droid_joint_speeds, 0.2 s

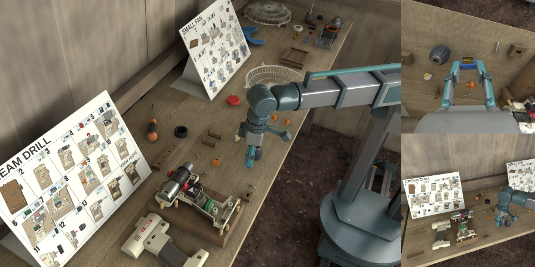R joints 47 91 103 103 0 -90 -151, 502 -489 55, 0 0 -100, 97 24 0, 35. Torso joints 607. Base. Camera 1345 -275 920, -67 -31 -67, -46 89 5

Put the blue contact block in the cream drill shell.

[-0.20, 0.24, 0.060, 0.060, 0.00, -0.24, 0.41, 1.00, 0.000, 0.000, 0.000, 0.00]
